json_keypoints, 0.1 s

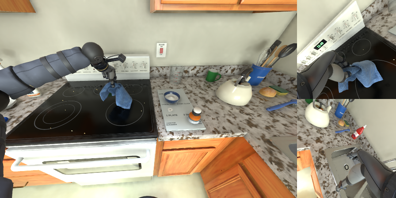R 253 -561 192, 0 0 -100, 71 -71 0, 96, tips 15 -12 123, 21 106 124, 4 106 125, -13 107 122, -28 104 102. L 624 241 152, 0 0 -100, -99 -15 0, 3, tips 13 -32 125, 23 -51 125, 6 -50 127, -11 -43 56, -22 -41 51. Base. Head 4 39. Camera 136 5 447, 78 5 -63, 7 -100 0
{"right": {"points": [252.9, -560.9, 312.3, 211.7, -519.6, 192.5, 293.9, -601.5, 192.1], "thumb": [15.0, -12.0, 123.1], "index": [21.1, 105.6, 124.2], "middle": [4.0, 106.3, 125.3], "ring": [-12.5, 106.7, 121.6], "little": [-28.2, 104.4, 102.2]}, "left": {"points": [623.6, 241.4, 272.1, 612.1, 239.6, 152.1, 635.0, 243.2, 152.1], "thumb": [13.4, -32.0, 124.7], "index": [22.6, -50.5, 125.3], "middle": [6.4, -49.7, 126.5], "ring": [-10.5, -42.6, 55.8], "little": [-21.9, -41.4, 51.1]}, "base": [0.0, 0.0, 0.000], "head": [0.069, 0.680]}

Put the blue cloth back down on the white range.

{"right": {"points": [252.8, -560.7, 312.4, 211.6, -519.3, 192.6, 293.8, -601.2, 192.2]}, "left": {"points": [624.3, 207.5, 273.0, 614.1, 205.6, 153.0, 633.9, 208.7, 152.9], "thumb": [19.8, -69.9, 107.4], "index": [18.7, -34.1, 117.9], "middle": [4.1, -30.5, 114.9], "ring": [-10.7, -42.9, 55.3], "little": [-21.2, -40.6, 51.4]}, "head": [0.067, 0.680]}
